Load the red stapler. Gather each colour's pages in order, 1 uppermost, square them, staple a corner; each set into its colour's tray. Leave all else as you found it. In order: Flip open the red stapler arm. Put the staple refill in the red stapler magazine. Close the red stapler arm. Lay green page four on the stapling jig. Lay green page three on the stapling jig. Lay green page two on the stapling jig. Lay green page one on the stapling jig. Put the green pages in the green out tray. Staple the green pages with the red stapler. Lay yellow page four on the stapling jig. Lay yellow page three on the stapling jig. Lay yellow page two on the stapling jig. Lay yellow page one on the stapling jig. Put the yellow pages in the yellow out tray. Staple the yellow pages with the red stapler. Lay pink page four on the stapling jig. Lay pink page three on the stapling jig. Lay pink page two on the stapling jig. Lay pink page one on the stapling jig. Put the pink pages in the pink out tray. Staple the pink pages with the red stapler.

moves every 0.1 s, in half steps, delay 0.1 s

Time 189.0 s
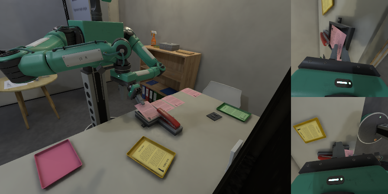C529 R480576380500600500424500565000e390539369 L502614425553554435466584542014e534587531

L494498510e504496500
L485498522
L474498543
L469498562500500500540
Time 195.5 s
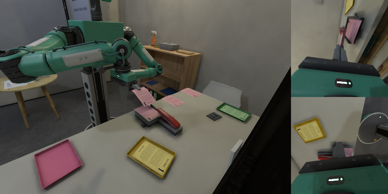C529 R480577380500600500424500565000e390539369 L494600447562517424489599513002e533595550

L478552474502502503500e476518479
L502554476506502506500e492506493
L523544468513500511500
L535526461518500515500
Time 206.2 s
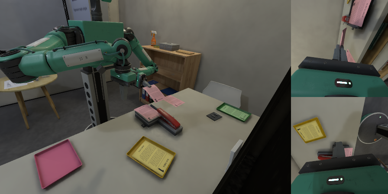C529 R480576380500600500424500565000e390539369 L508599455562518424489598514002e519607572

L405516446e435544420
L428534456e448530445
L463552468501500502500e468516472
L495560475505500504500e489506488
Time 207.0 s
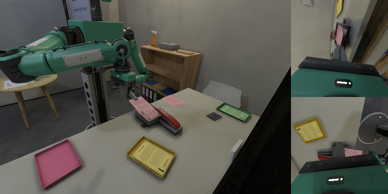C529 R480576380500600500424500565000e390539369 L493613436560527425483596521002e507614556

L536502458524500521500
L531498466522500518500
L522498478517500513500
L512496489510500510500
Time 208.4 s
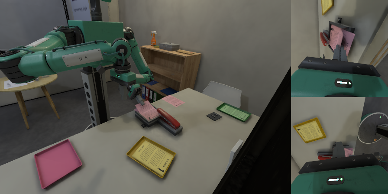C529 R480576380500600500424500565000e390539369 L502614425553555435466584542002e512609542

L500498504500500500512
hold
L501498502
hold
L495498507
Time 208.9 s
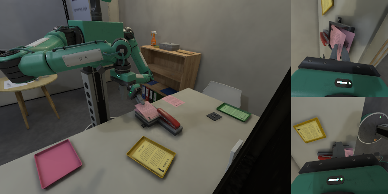C529 R480576380500600500424500565000e390539369 L502614425553555435466584542014e512609542

L488498516
L481498532
L471496554
L477498573500500500540
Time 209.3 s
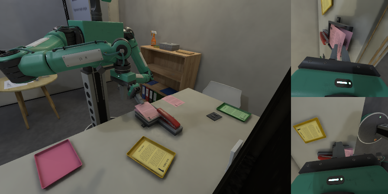C529 R480577380500600500424500565000e390539369 L500614428553555435466584542014e511610544

L507500584500500500540
L541506587500500500540
L572512590500500500540e551468609
L588514588499500498536e557454615
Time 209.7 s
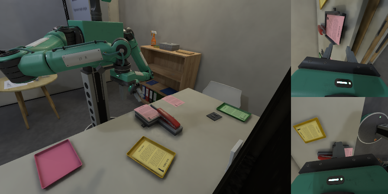C529 R480576380500600500424500565000e390539369 L502615445553555435466584543054e514611561

L589514587e551446616
L589516587500500500500e543438616
L592514588e538428614
L583514579e531428598
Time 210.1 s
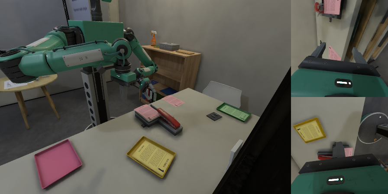C529 R480576380500600500424500565000e390539369 L522618464553554435466584542090e526599587

L574514564
L561516541
L543518519
L533520504
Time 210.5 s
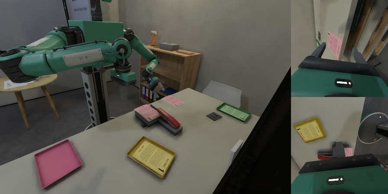C529 R480576380500600500424500565000e390539369 L539622478553554434466584542090e531585604

L529520497
L528520496
L525518495
L520514495
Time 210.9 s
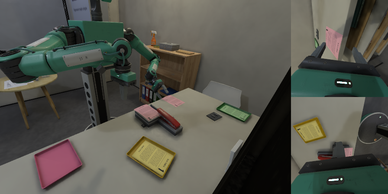C529 R480576380500600500424500565000e390539369 L546627478553554435466584542090e531584605

L515510498
L507504500
L503500501
hold
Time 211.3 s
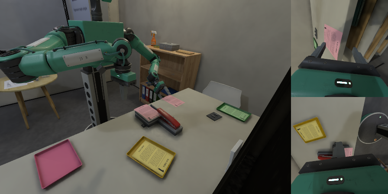C529 R480576380500600500424500565000e390539369 L550630477553554435466584542090e532584604

hold
hold
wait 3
L496498500
hold
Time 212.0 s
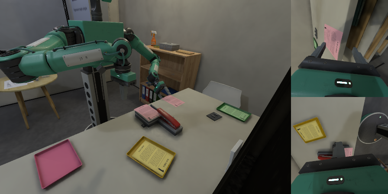C529 R480576380500600500424500565000e390539369 L550630477553554435466584542090e532584604

hold
hold
L498520497500498500500
L499540494500496500500
L500538496
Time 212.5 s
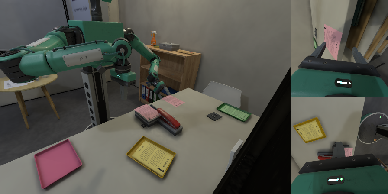C529 R480576380500600500424500565000e390539369 L549631477553554435466584542090e531585604

L497528502
L481514523
L466506541
L472504532
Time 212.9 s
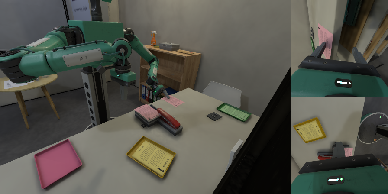C529 R480576380500600500424500565000e390539369 L548637477554554435465584541091e528588604

L487502514
L499488505
L501472502499500498500
L502460499485500486500
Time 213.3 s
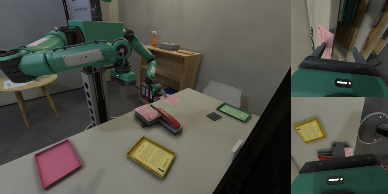C529 R480577380500600500424500565000e390539369 L545637482554554435465584541090e527587607

L501460497470500476460e469516518
L502468496464500470460e458528515
L505474493467500471460
L501484495477500481460
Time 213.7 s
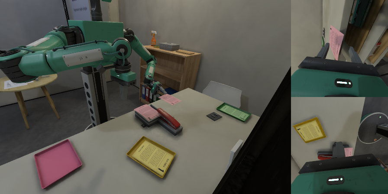C529 R480576380500600500424500565000e390539369 L546629481561532428479595525056e521590611

L499492498491500492460
L501494502495500496477
L499496503496500498500
hold
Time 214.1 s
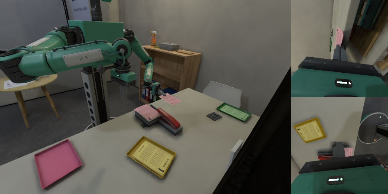C529 R480576380500600500424500565000e390539369 L546627480563518425488598514002e517593611

hold
hold
L497484499
L496466500
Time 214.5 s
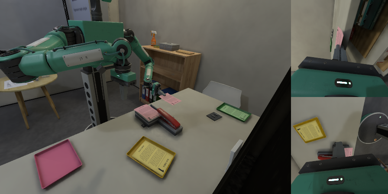C529 R480576380500600500424500565000e390539369 L546625480563518425488598513002e517593612

L493440500
L485422495499500498500
L466420480
L444430463
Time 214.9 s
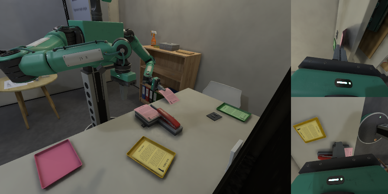C529 R480576380500600500424500565000e390539369 L542611478563517425489598513002e520591611

L422446445500502500500e495544436
L407460434e483560418
L397468430e466570404
L396474431497502499500e455570401
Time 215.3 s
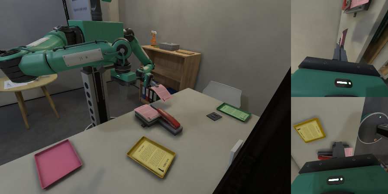C529 R480576380500600500424500565000e390539369 L526602466563518424489598514002e518600599

L392480433e444566398
L391490436500502500500e434558402
L395498442e431546413
L406510448e434536425
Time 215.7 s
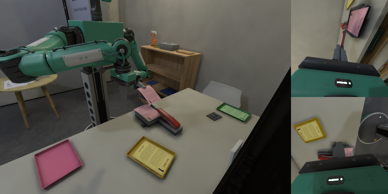C529 R480576380500600500424500565000e390539369 L502599451562517423489599513002e505614578

L430530459500500500500e448524449
L457548469e466512473
L489554476502500503500e488504486
L509552476507500508500
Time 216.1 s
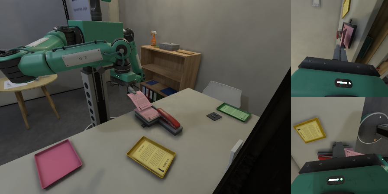C529 R480576380500600500424500565000e390539369 L489606442562517424489598514002e493620566

L525538467514502513500
L534522459518502515500
L538510457522500518500
L538504457523500519500
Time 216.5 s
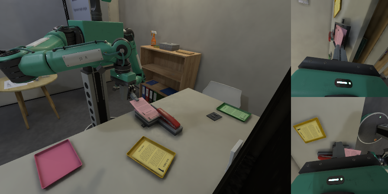C529 R480577380500600500424500565000e390539369 L495614434560532426480595525002e494620560

L534498462523500519500
L527498471521500516500
L519498480516500512500
L510496490509500508500
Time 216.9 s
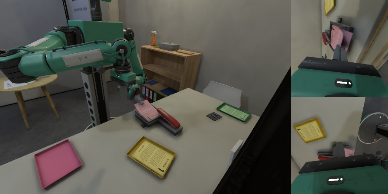C529 R480577380500600500424500565000e390539369 L501614425554551433468586540002e497618548

L504498500505500504500
hold
L499498503
hold
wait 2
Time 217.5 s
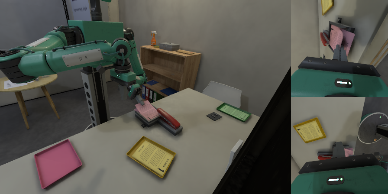C529 R480576380500600500424500565000e390539369 L502614425553554435466584542002e498617544

L502498503
hold
L502498503
hold
hold
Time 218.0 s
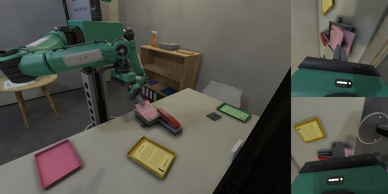C529 R480576380500600500424500565000e390539369 L503614425553554435466584542002e498617544

hold
L499498503500500500512
hold
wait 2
R509500508500502500500 L493498511
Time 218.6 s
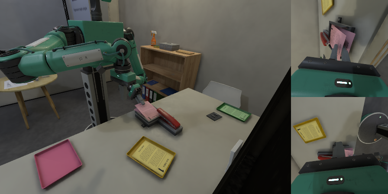C529 R480576380500600500424500565000e390539369 L503614425553554435466584542014e498617544

R524506518500504500500 L479498528
R549514534500508500500 L469504543492498493500
R577524550498512501500 L462510550475498480500e485514571
R595530561497514499500 L469516539465500472486
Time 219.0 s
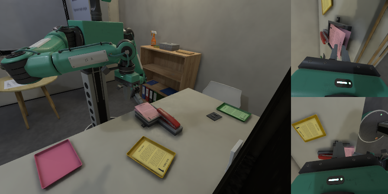C529 R486578383500600501427499568000e396540370 L499615430554552434468586540014e496618549

R601530564499514498500 L487520517465502472500
R599534561499514498500e601514539 L502520496469500474500
R595536556499512498500 L511512487470500476500
R585538552499510498500 L513506483477502481500
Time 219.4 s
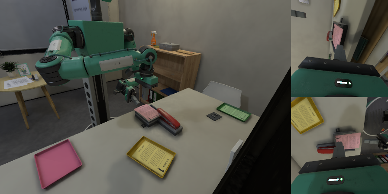C529 R507586396500600500434500575000e418544377 L495619434562522424486598517000e493620561

R573540546 L515500482
R555536535 L511496487
R537528525
R519516512 L498498504
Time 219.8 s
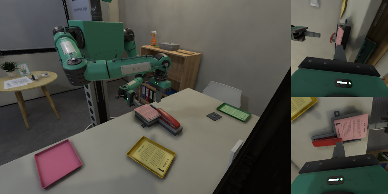C529 R524595405500600500438500578000e434548387 L498620430562509422495600507000e494620560

R506504506 L490498510
L489500513500500500526
hold
hold
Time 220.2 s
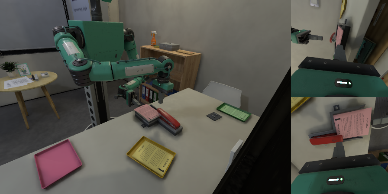C529 R527597407500600500438500578000e436549389 L497620431562509422494600507000e494620562

L498498501
L503498494497500499500
L512498484496500498500
L519498477
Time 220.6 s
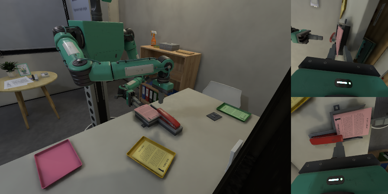C529 R527597407500600500438500578000e436549389 L497620431562508422495600506026e494620561

L522500474496500498500
L517500481496500498474
hold
hold
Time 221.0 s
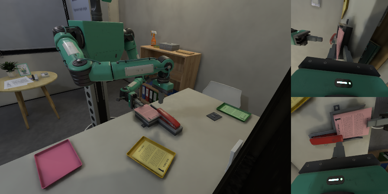C529 R527597407500600500438500578000e436549389 L502620426563505422496600504023e495619557

hold
hold
hold
hold
R499526498
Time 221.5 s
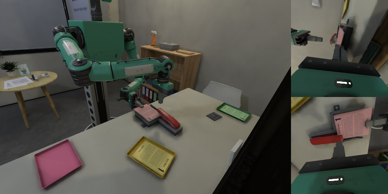C529 R527597407500600500438500578000e436549389 L502620426563505422497600504003e495619557

R500552496e504516507
R500558496
R499548498
R498546501
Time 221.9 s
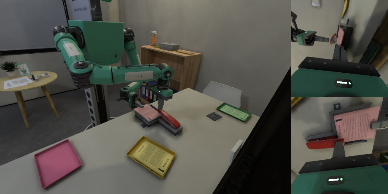C529 R527608406500600500438500578000e436552389 L502620426563505422497600504003e495619557

R498544501
R500542500
R500550500 L499500498
R499550498
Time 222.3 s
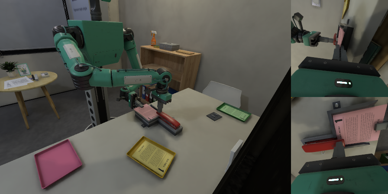C529 R527612406502600500438501578000e436556391 L502620426563505422497600504003e495619557

hold
hold
R503502498500500500510 L503502498
R503502498500500500505
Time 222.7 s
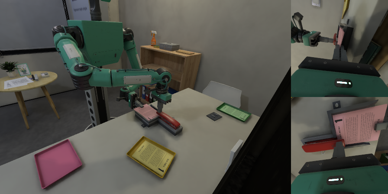C529 R527611406502600500437501578002e435556390 L502620426563505422497600504003e495619557

hold
hold
hold
hold
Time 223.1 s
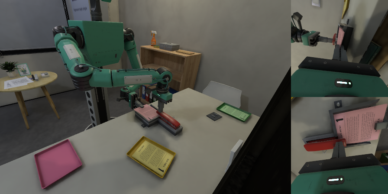C529 R528611405503600500438502578000e435556390 L502620425563505422497600504003e496619557

R496502505499500503500
R494488506500500504500
R492466507
R492444507500500504500 L499500503
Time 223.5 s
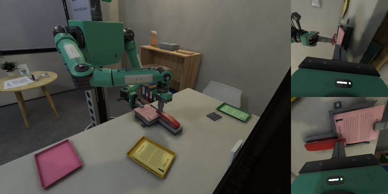C529 R528609405501600500438501578000e436555390 L502620425563505422497600504003e496619557

R492444507 L493498511503498501500
R497456506e505476497 L482496522504498502500
R499478503 L469488539
R498492501 L458476552
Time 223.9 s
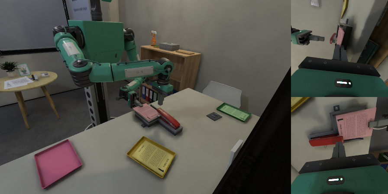C529 R527599406499600500438500578000e436550389 L500619428563507423495600505003e495619559

L456452553495500496500
L463430544492500493500
L474430531492500493500e502500511
L485448518494500494500e507498500
